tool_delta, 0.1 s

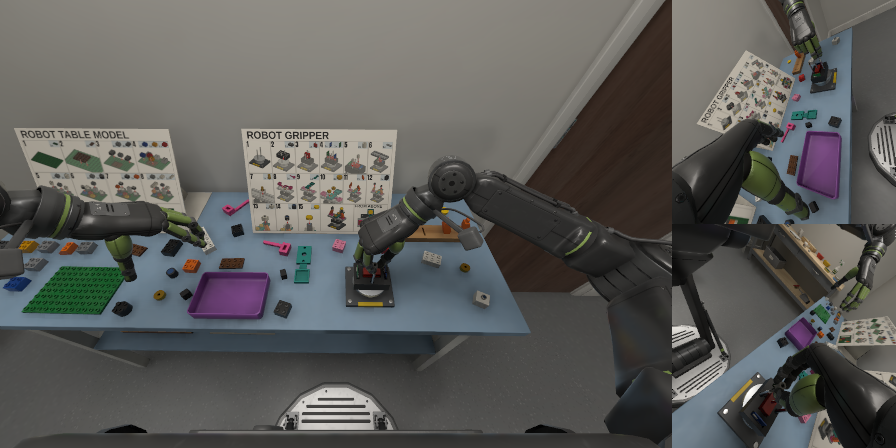R 85 434 267, 0 100 0, -97 0 -25, 3, tips 16 38 123, 24 56 125, 6 57 124, -10 42 56, -22 42 51. L -303 362 237, 0 100 0, -77 0 -63, 96, tips 15 12 123, 21 -106 124, 4 -106 125, -13 -107 122, -28 -104 102. Base. Head 0 49. Camera 1401, 0 75 66, 100 0 0

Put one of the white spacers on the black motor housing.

R501498503497501500497t501511497i499494498m499495497r500500500l501499501 L500500500 B500500500 E500500
